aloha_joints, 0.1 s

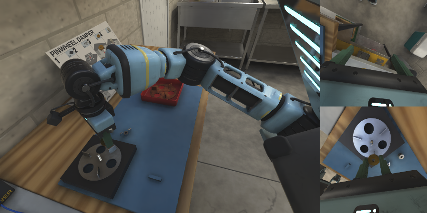R joints 147 30 -99 70 -73 98 -9, 622 -220 115, -1 1 -100, 75 -66 -1, 30. L joints 137 42 -65 114 -67 115 -101, 422 192 166, 0 0 -100, 0 100 0, 110. Torso joints 271. Base. Camera 414 64 510, 10 -74 -67, -99 -10 -4
[2.397, 0.736, -1.142, 1.992, -1.165, 2.009, -1.760, 1.00, 2.557, 0.521, -1.725, 1.214, -1.275, 1.712, -0.158, 0.28, 0.271, 0.000, 0.000, 0.000]

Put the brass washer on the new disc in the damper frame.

[2.397, 0.736, -1.141, 1.992, -1.164, 2.009, -1.759, 1.00, 2.539, 0.442, -1.722, 1.105, -1.285, 1.708, -0.188, 0.00, 0.271, 0.000, 0.000, 0.000]
